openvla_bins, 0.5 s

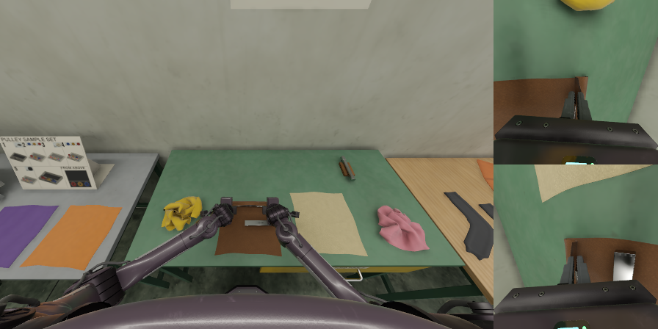R 113 210 811, 1 11 99, -1 99 -11, 6. L -87 209 812, 1 11 99, 1 -99 11, 5. Base. Head 0 49. Camera 1653, 0 -66 -75

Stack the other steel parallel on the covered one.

128 136 125 128 128 128 18 128 136 125 128 128 128 18 128 128 128 128 128
